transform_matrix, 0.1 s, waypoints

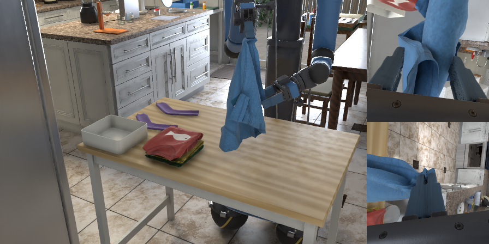R 588 50 1232, 74 40 -53, 50 20 84, 3. L 567 95 1007, 57 -73 -37, 79 62 0, 66. Base. Camera 1814 457 1505, -80 -44 -41, -47 88 -3
right matrix: -0.447 0.495 0.745 0.588 0.893 0.204 0.401 0.050 0.047 0.844 -0.534 1.232; gripper: 0.003
left matrix: -0.229 0.788 0.572 0.567 0.293 0.616 -0.731 0.095 -0.928 0.000 -0.372 1.007; gripper: 0.066
base: 0.000 0.000 0.000

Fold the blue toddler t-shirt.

right matrix: -0.437 0.492 0.753 0.589 0.898 0.199 0.392 0.050 0.043 0.847 -0.529 1.232; gripper: 0.000
left matrix: -0.232 0.784 0.576 0.567 0.293 0.621 -0.727 0.095 -0.927 0.000 -0.374 1.007; gripper: 0.053
base: 0.001 0.000 0.000
